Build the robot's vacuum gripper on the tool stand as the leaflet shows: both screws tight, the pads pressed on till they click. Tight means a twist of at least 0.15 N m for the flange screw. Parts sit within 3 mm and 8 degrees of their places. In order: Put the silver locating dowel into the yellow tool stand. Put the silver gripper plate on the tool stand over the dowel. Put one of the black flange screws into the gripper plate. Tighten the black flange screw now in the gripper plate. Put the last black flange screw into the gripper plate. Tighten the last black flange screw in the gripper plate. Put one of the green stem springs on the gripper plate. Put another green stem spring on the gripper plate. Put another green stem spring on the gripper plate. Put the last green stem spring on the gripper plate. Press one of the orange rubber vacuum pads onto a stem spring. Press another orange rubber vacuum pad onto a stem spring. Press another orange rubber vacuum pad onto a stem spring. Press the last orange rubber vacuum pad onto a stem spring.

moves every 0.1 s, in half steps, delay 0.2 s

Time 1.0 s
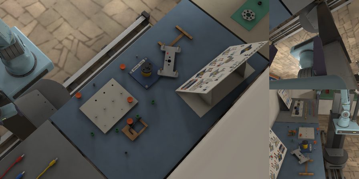C568 R374818338499600499412498453072e368743417

hold
B504500500
B515500500
B529500500
B542500500
B551500500
B556500500
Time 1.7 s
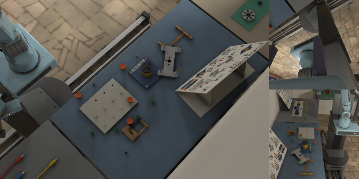C568 R382818346499600499412499453072e376743425

B556500500
B552500500
B544500500
B533500500
B519500500
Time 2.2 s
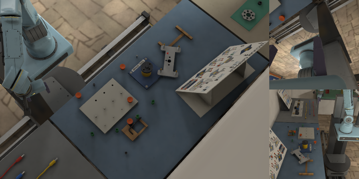C568 R401818365499600498412498453072e393743442

hold
hold
hold
hold
hold
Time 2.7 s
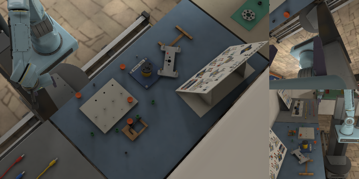C568 R405818370499600499412498453072e399743449

hold
R516510512499494498500
R534522527496488498495
R554534545493480495500
R571544556492474493490
R582550564492470491500
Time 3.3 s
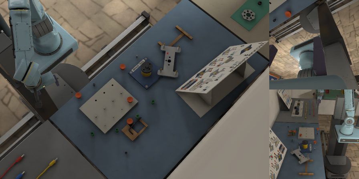C568 R409820373500600497414499449072e399743451

R587554568491468489496
R586556571491468489500
R590556573491468489495
R592556572491468489500
R589556571493468488494
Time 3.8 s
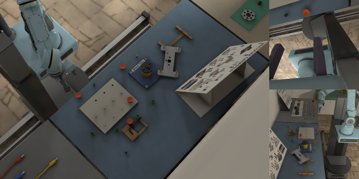C568 R431834390510599490431500427058e398742459

R589556571493466488500
R589556571495466487494
R589554571495468487500
R590556573495468487495e549514470
R587554572497468486500
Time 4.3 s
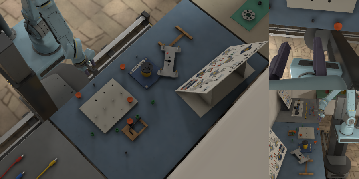C568 R456850410524596489457500410040e405743458

R584552567499468487495
R580548563499470487500
R579546561499472487500
R580546563499472487495
R587550568499470487500
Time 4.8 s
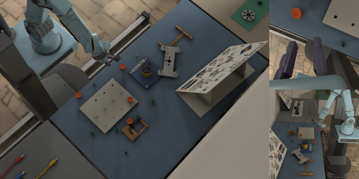C568 R481866431539592496488501401030e422750443

R588550570501468486497
R582548566502470487500
R566540552501476490500
R546526536501484493500
R527514519501490495500
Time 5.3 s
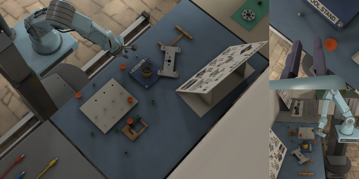C568 R501878448548588506513500401022e438763429

R511506507
hold
hold
hold
hold
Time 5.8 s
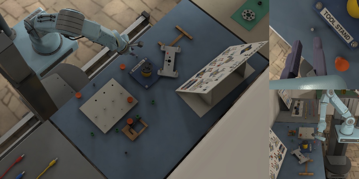C568 R508882453550586511521500402022e444769426

hold
R499500498
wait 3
R500502500
R500510500e501508502
R500516500e499514503
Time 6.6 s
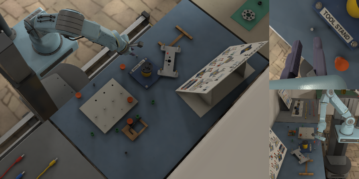C568 R508882453550586511521500402022e444769425

R500512500e499512503
hold
hold
hold
R503502501
R510510501
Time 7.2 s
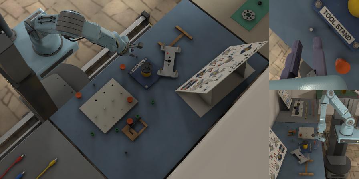C568 R508884453550586511521500402022e444772426

R517520502
R523526503
R523528503
R518526503
R511518503499500498478
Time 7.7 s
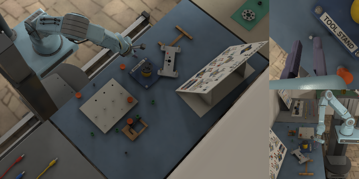C568 R512890453550586511521500402022e450777425

R505508501
R501502502
hold
hold
hold
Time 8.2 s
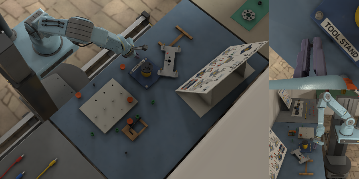C568 R514892454551586511521500402007e452779424

R502478499500494500500
R504456495500484500500
R508440491500462500500
R514434485500442500500
R515434482502432499500
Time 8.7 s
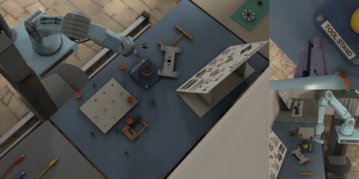C568 R514886454549586515531499405006e449776426

R514440480502428499500
R516444475500426500500
R518452471500426500500e504524470
R521460465500424500500e518540462
R525476456500428500500e534554462
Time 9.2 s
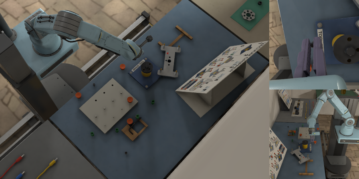C568 R518869448530586542582499443006e442771425

R531488453500428500500e547568466
R531498450500430500500
R532502447500430500500
R530504448500432500500
R527508455500434500500
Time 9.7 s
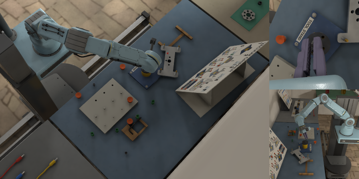C568 R526864434493586551599499515006e454790415

R521514468500446500500
R508524491500470500500
R497526506
R495514507
hold
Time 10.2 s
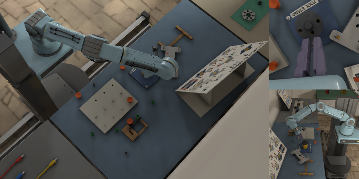C568 R530868427474586545586500550006e465803418

hold
R493506508
R487512514
R488516511
R492518507
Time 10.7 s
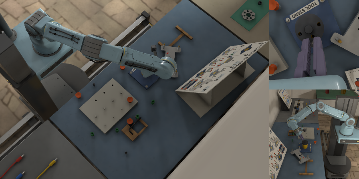C568 R529870429474586545587500550006e465802418

R498518504
R500512500
R500508500
Re501506493
hold
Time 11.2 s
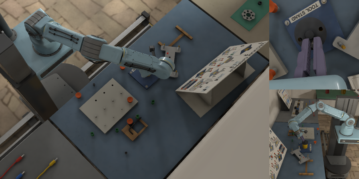C568 R527874430474586545587500550006e464802417

hold
R501504502
R500510500
R500512500
R500510500
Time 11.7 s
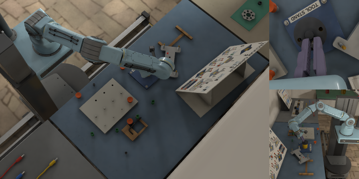C568 R527874430474586545587500550006e464803416

hold
hold
R499504503500498500514
hold
R500502500
hold
